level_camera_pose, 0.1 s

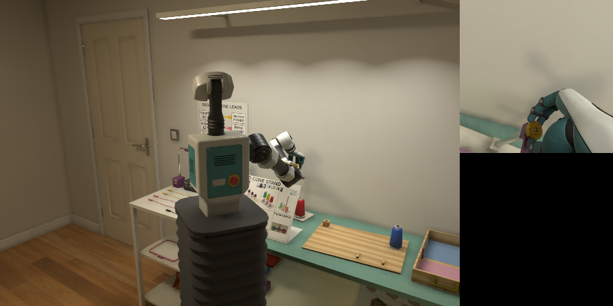R 368 644 2026, 0 100 -1, 78 0 62, 22, tips 10 28 124, 26 63 125, 6 67 126, -10 43 56, -22 42 51. Base. Camera 912, 0 26 97, 100 2 0
R592661757500600499578500562022t500500500i500500500m500500500r500500500l500500500 B500500500

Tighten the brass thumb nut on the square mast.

R592661756500600499578500562036t503492500i499510500m500508499r500498504l500498504
